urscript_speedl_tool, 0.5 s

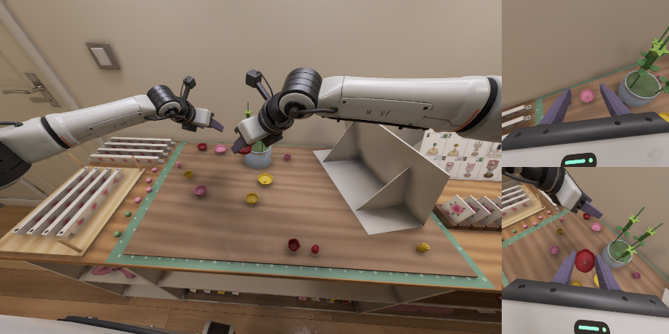R -24 302 408, -40 77 50, 78 0 63, 46. L -157 345 589, 21 67 71, 96 0 -29, 72. Base. Camera 521, 0 69 72, 100 0 0

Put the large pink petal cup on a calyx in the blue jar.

speedl(in_tool([0.129, 0.191, -0.025, -0.26, -0.01, 0.30]), a=5) # right
rq_move(173) # right
speedl(in_tool([-0.085, -0.006, 0.166, -0.08, 0.07, 0.08]), a=5) # left
rq_move(112) # left
set_base([0.000, 0.000, 0.000])
